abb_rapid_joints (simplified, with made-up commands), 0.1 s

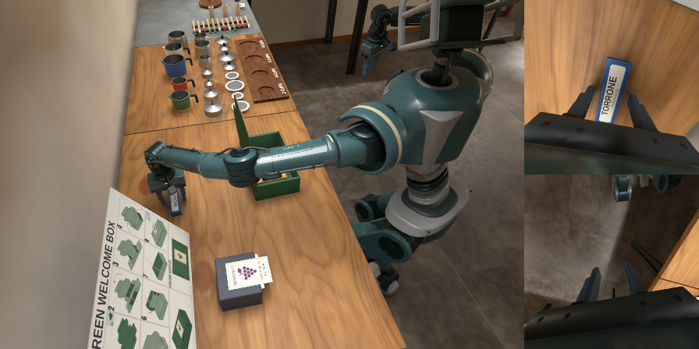R joints 115 61 -103 119 -76 92 -125, 384 -250 987, 0 -1 -100, -4 100 -1, 40. L joints 81 63 -99 45 100 -75 -45, 473 611 800, 1 -1 -100, 42 91 0, 60. Torso joints 338. Base. Camera -291 824 1685, 54 -42 -73, -64 -77 -2
T_ROB_R: MoveAbsJ [114.9,60.6,-103.0,119.1,-75.7,92.2,-124.8], v10, fine, tool0;
T_ROB_R: g_MoveTo 40.1;
T_ROB_L: MoveAbsJ [80.6,63.2,-99.1,44.6,100.2,-74.5,-44.5], v10, fine, tool0;
T_ROB_L: g_MoveTo 60.1;
Set_torso [337.8];
Set_base [0.0,0.0,0.0];

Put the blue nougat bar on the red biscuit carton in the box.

T_ROB_L: MoveAbsJ [80.0,62.8,-99.0,44.2,100.3,-74.0,-44.7], v50, fine, tool0;
Set_base [0.1,-0.1,0.0];
